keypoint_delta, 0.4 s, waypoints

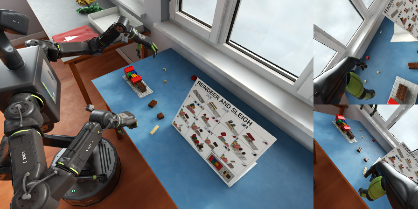R -156 730 492, 1 100 -1, 61 0 79, 22, tips 15 21 124, 15 72 125, 6 43 74, -10 40 66, -21 39 60. L -72 641 935, 6 100 6, -100 6 -1, 70, tips 15 -4 124, 23 -89 125, 7 -89 125, -10 -40 66, -22 -39 60. Base. Camera 875, -2 75 66, 100 2 0

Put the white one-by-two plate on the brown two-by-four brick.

R500500500497500496503500503t500501500i500499500m499500500r500500500l501500499 L503488502501501504501500499t500500500i500500500m500500500r500500500l500500500 B500500500
